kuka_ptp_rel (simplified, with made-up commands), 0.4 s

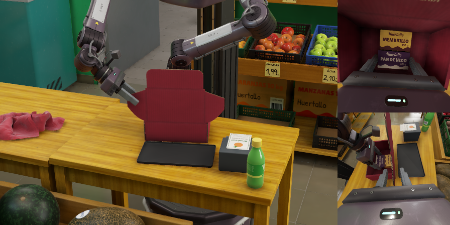R joints 77 -13 -133 28 -13 69 -125, 519 160 159, -45 62 -64, 81 58 -1, 34. L joints 47 50 -92 107 -58 -52 -9, 369 218 27, 24 17 -96, 58 -82 0, 88. Torso joints 799. Camera 1701 1429 909, -66 -62 -42, -68 73 -2

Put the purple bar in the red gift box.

R: PTP_REL {A1 -0.61, A2 -0.75, A3 -0.49, A4 -1.44, A5 0.27, A6 0.73, A7 0.12}
L: PTP_REL {A1 -0.03, A2 -0.03, A3 -0.09, A4 -0.14, A5 0.27, A6 0.04, A7 -0.21}
L: GRIP(84.0)
